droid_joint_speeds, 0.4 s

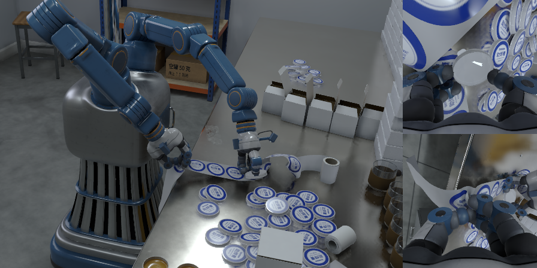R joints 105 32 62 130 -22 9 -61, 354 -392 53, 57 23 -79, 73 30 61, 0, tips 0 -3 105, 17 6 111, -16 9 113. L joints -44 88 -16 41 18 32 142, 563 -342 32, 31 -48 -82, 29 -77 56, 44, tips 0 38 109, 13 -32 108, -19 -25 107. Torso joints 69. Camera 639 -1519 803, -17 85 -49, 97 23 6

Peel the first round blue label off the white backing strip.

[0.31, 0.15, 0.26, 0.03, -0.01, 0.04, -0.12, 1.00, 0.000, 0.000, 0.000, 0.000, 0.000, 0.000, 0.000, 0.000, 0.000, 0.00, 0.02, -0.01, -0.02, 0.00, 0.01, 0.01, 0.75, 0.000, 0.000, 0.000, 0.000, 0.000, 0.000, 0.000, 0.000, 0.000, 0.000]
